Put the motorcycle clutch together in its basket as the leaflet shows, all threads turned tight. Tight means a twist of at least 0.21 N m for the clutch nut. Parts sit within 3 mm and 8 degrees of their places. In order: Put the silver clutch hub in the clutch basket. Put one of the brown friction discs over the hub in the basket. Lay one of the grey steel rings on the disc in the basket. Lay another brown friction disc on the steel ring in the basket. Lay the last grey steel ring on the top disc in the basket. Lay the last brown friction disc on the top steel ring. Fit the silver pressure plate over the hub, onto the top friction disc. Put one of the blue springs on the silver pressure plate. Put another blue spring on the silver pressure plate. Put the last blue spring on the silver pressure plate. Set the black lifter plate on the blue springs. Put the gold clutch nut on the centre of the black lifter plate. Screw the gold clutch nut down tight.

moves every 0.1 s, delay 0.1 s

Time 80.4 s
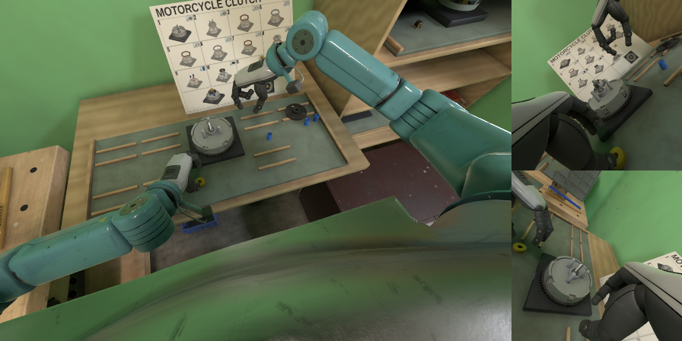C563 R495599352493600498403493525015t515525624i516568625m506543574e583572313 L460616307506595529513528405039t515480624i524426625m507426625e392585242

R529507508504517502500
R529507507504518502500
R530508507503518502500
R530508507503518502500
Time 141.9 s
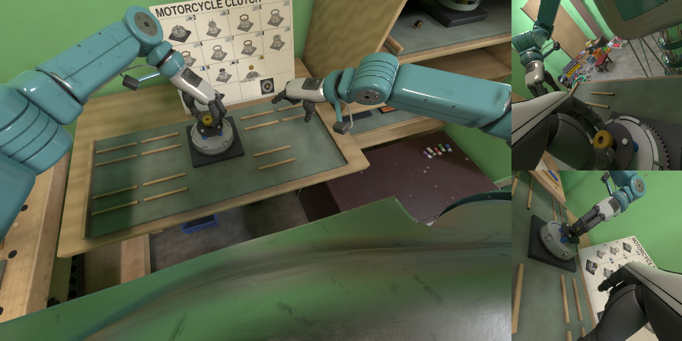C563 R525602352490595530413477543064t515493624i515600625m507544574e616557296 L467603344500600499404500527025t517473624i524433625m506433625e422549288

L499500499500456500500t499502500i500496500
L500500500500453500500
L501500500500454499500t500502500
L501499499500457499500t500502500
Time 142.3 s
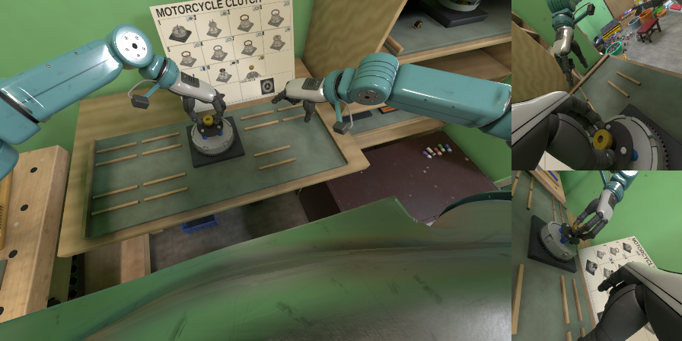C563 R525602352490595530413477543064t515493624i515600625m507544574e616557296 L466603344498600500405498469031t516476624i524430625m506430625e404549280

L501499499500458499500t499501500e487496492
L501500499500456499500t499501500e496515494
L501501500500454499500m500499501e504526496
L499499502501450500500
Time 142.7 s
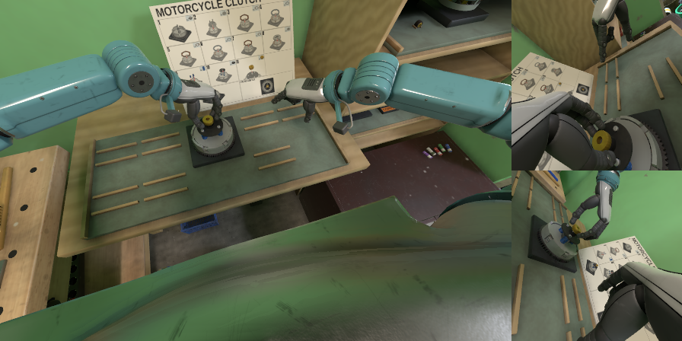C563 R525602351490595530413477543064t515493624i515600625m507544574e616557296 L467603344499600499441499420033t516477624i524429625m506430625e399549277

L499499502501447500500
L500499502501444500500
L501500501500443500500t500498500i500501500m501502500e540505520
L500500500500444501500t500495500i500505500m501506500
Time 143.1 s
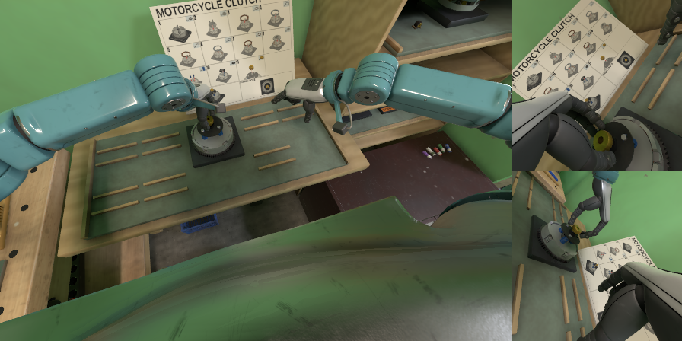C563 R525602352490595530413477543064t515493624i515600625m507544574e616557296 L467603344500600500501500400034t515477624i524429625m506428626e407556280

L500500500500444502500t500495500e550502519
L500502499499444501500t500499500i500503500m500502500e551493518
L500501500499444501500t500495499m499501499e550480517
L500499500500460501500t501488497i499504499m499505498e536480511
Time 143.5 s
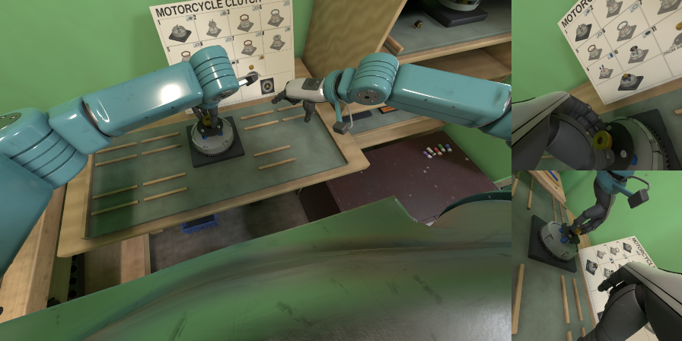C563 R525602351490595530413477543064t515493624i515600625m507544574e616557296 L467603344501600500579500439026t515474625i524433625m507433626e426556288

L500498500501481501500t502481494i498507497m499508496
hold
Lt502482495i499508498m500510497
L499499500
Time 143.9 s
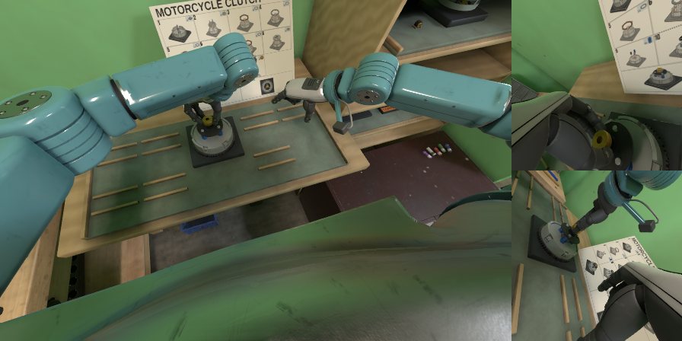C563 R525602352490595530413477543064t515493624i515600625m507544574e616557296 L467603344500600501596500472022t515471624i523434624m506434625e435551290

L499499500500507500500e493494501
L499499501500527500500e474485499
L499499501499546500500t501484495i499506498m500507497
L499500500499555500500t501487497i499505499m500506498
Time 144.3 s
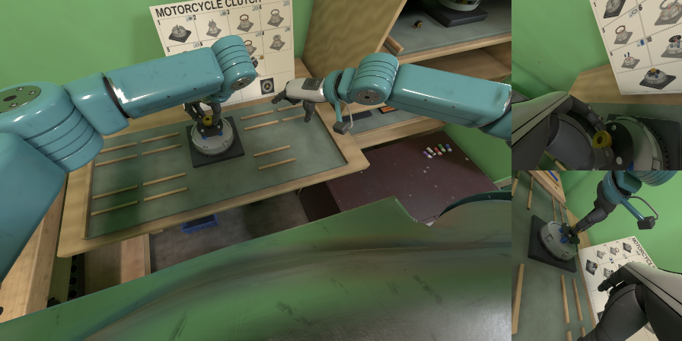C563 R524602352490595530413477543064t515493624i515600625m507544574e616557296 L467603344499600501590501457022t515472624i524435625m506435625e431548290

L499500500500556500500t500488497i499504499m500505498
L500499500500556500500t500489497i499503499m500504498
L500500500500557500500t500490497
L500500500500557499500e461492480
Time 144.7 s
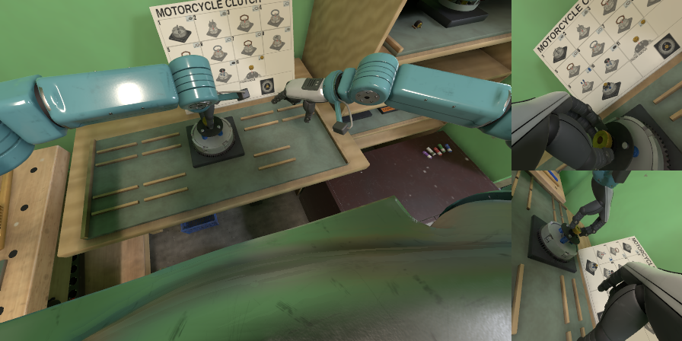C563 R525602352490595530413477543064t515493624i515600625m507544574e616557296 L467603344499600500534500406023t515472624i524435625m506435625e412545285

L500500500499555499500t500489497
L500500500499549499500t500485496i499506499m500506498
L500499500500544499500t500483495i499508498m500508497
L500499501501541499500t500482495m500509497
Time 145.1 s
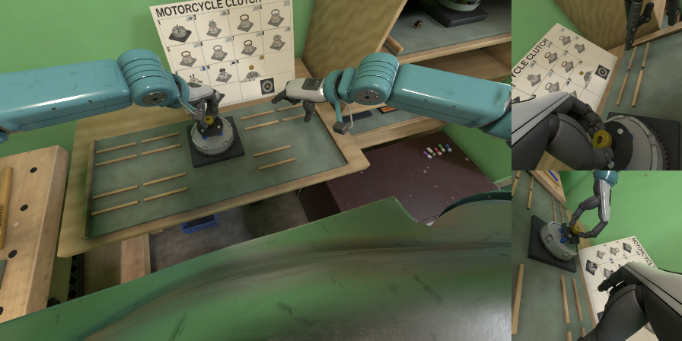C563 R525602352490595530413477543064t515493624i515600625m507544574e616557296 L467603344499600499459499409023t515472624i524434625m506434625e400542279

L500499501501539499500t500483495
L500499501500539500500t500484495m500508497
L501499501500541500500e518520509
L500499501500546500500t500486496i499506498m500507497e529525513
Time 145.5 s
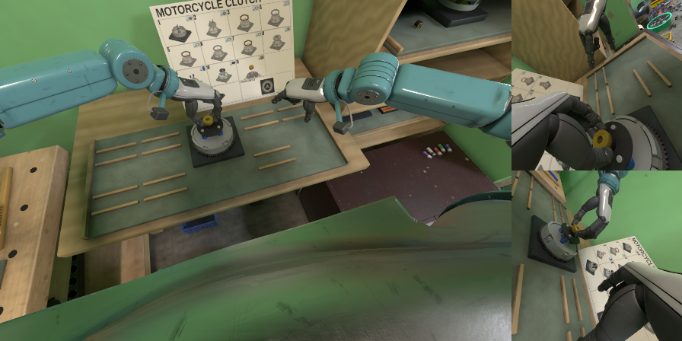C563 R525602352490595530413477543064t515493624i515600625m507544574e616557296 L466603344500600500420500439022t515471624i524435625m506435625e400544279

L500499501500549499500t500491498i499504499m500504499
L500500501500547500500t500498500i500501500m500501500
L501500500500544500500t500501500i500499500m500499500
L501499500500519501500t499501500i500499500m500498500
